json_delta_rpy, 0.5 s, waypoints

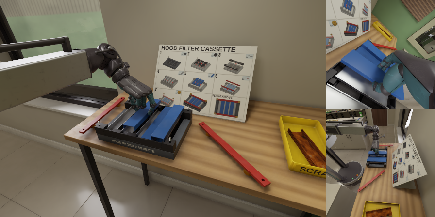R 724 -361 94, -4 -5 -100, -28 -96 6, 39, tips 15 18 122, 24 72 123, 7 72 122, -8 29 65, -17 31 57. Base. Camera 173 -515 425, 85 13 -50, 12 -99 -6

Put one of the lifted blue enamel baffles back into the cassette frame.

{"arm": {"position": {"x": -2.6, "y": -2.6, "z": -14.6}, "rotation": {"roll": 0.1, "pitch": 0.4, "yaw": -0.5}, "grip": 0.26, "thumb": {"thumb_x": 1.3, "thumb_y": 15.5, "thumb_z": -3.2}, "index": {"index_x": -1.0, "index_y": -9.6, "index_z": -2.2}, "middle": {"middle_x": -0.3, "middle_y": -6.8, "middle_z": -1.8}, "ring": {"ring_x": -0.1, "ring_y": 0.0, "ring_z": -1.3}, "little": {"little_x": 0.6, "little_y": 0.2, "little_z": 0.7}}, "base": {"forward": 0.0, "left": 0.1, "turn_left": 0.0}}
